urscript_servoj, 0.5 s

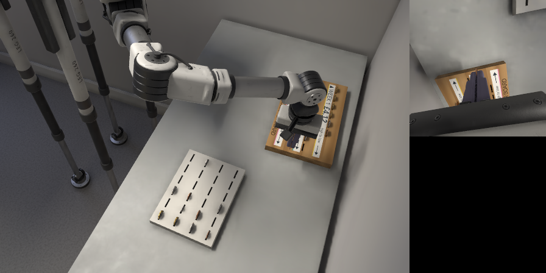R joints 46 104 -103 91 -76 77 122, 792 -20 91, 0 0 -100, -99 -17 0, 1. Torso joints 609. Base. Camera 897 -682 978, -30 51 -81, 86 51 0
servoj([0.8096, 1.8118, -1.8006, 1.5947, -1.3228, 1.3416, 2.1305])
rq_move(253)
set_torso([0.609])
set_base([0.000, 0.000, 0.0000])

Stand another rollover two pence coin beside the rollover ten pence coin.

servoj([0.6513, 1.7615, -1.8349, 1.4715, -1.3428, 1.3316, 2.1607])
rq_move(255)
set_base([0.000, 0.000, -0.0001])
